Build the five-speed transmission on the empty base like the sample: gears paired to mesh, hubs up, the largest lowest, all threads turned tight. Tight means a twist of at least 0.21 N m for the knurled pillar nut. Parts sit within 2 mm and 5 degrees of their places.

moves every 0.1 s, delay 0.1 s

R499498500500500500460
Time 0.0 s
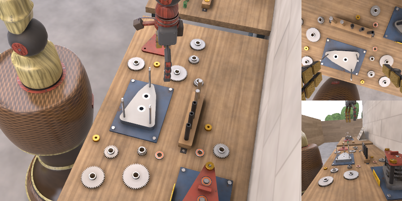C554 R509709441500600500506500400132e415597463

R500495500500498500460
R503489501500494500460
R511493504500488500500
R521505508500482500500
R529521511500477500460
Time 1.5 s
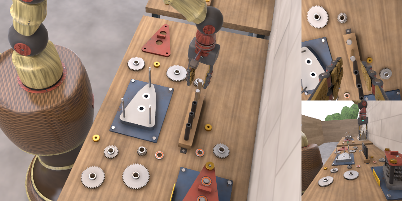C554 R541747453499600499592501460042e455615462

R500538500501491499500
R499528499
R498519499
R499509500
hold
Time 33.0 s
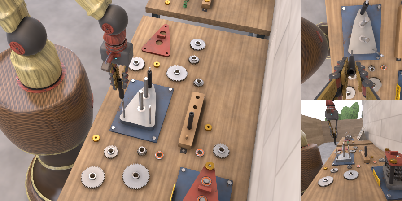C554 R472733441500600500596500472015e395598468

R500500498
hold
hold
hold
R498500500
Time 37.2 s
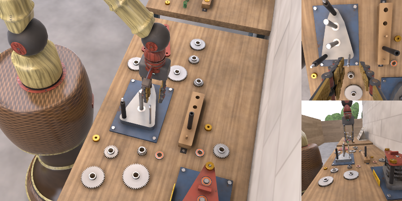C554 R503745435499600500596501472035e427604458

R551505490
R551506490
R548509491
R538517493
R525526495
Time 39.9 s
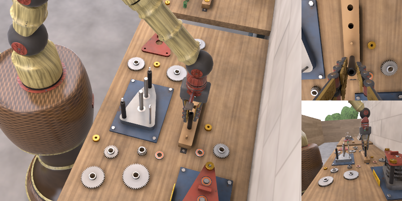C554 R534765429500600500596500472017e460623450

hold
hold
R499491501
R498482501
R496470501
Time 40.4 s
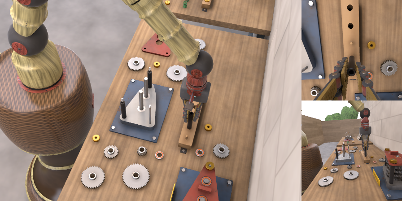C554 R534765429500600500596500472015e460623450

R492464501
R479459503
R466460505
R456462506
R452467506
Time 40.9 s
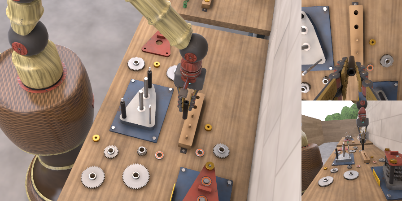C554 R527747430501600500596499472015e446612453

R452470506
R453472506
R458478506
R465486505
R478497503
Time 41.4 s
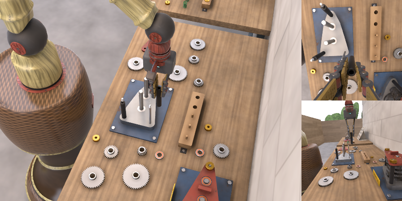C554 R503733433501600500596499472015e422601459

R489505501
R497507500
hold
hold
hold
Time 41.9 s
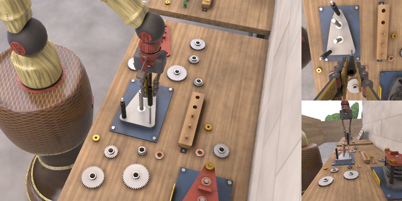C554 R497734434500600500596500472015e418601460

hold
hold
R499500500
R499502499
R498504499
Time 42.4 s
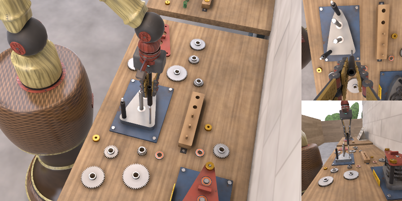C554 R497734434500600500596500472015e418601460

R498505500
R498506500
R499508500
R498513500
R498519500
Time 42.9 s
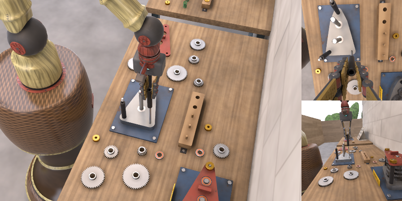C554 R497737434500600500596500472015e420602459

R498527500
R498533500
R498537500
R498536500
R498531500
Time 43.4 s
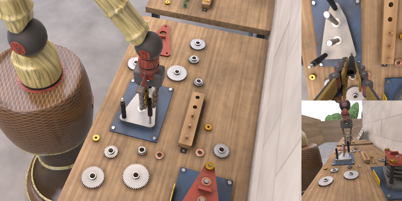C554 R497752434501600500596499472015e429606456

R498524500
R498515500
R497508500
R497503500
hold
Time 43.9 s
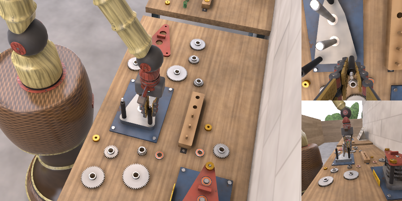C554 R497764434500600500596500472015e437611454

hold
R498498500500500500528
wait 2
R498497500
hold
R499496500
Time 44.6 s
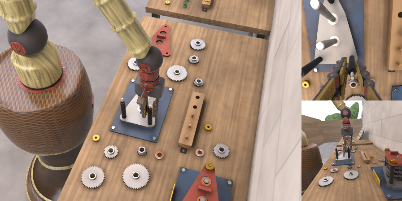C554 R497764434500600500596500472023e437611454

R499491500
R499482500
R499469500
R498459500
R498459497
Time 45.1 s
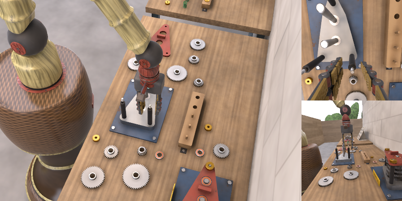C554 R497758433500600500596500472043e432608455

R496468491
R494488479
R492507469
R490524462
R489532461
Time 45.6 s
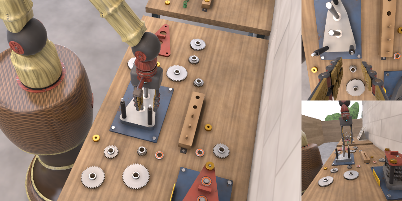C554 R494747426500600500596500472043e425605455

R488539465
R490542471
R492546480
R494547487
R497542493
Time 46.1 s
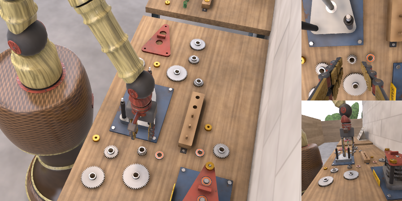C554 R490767409500600501596501472043e437614442

R498535498
R499524500
R498515501
R499506501
hold
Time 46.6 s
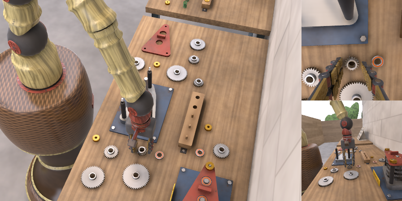C554 R489784407500600501596501472043e446623435

hold
hold
R499499502500500500472
hold
R499499502
hold
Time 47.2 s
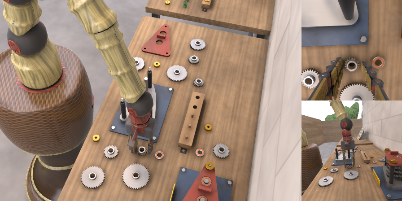C554 R489785408500600500596500472043e447624435

hold
hold
hold
hold
hold
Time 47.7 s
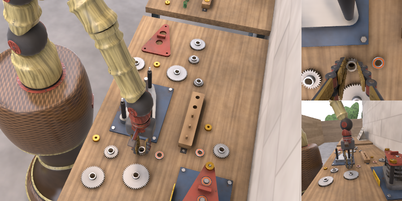C554 R489785408500600500596500472025e447624435

R499491502
R499480502
R500464504
R499453508
R500447514
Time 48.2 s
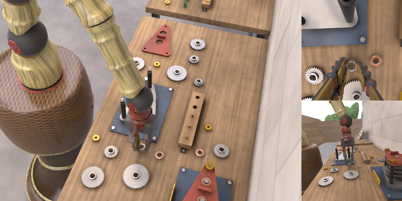C554 R489778408500600500596500472025e443619438

R500447520
R501450527
R502454534
R502460541
R502464545
